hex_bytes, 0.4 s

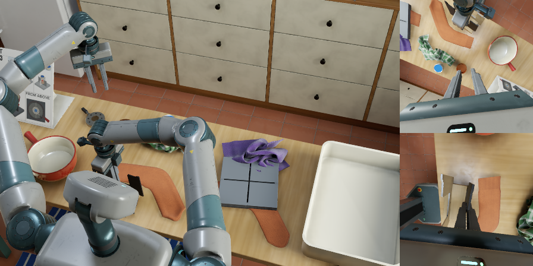R -378 1447 1055, 0 100 0, 42 0 91, 4. L -407 1184 1266, 0 100 0, -96 0 -28, 30. Base. Camera 1522, -4 75 66, 100 5 0

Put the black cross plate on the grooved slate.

4249FF7257FC7E672DFFF800800800800800800C47800800800
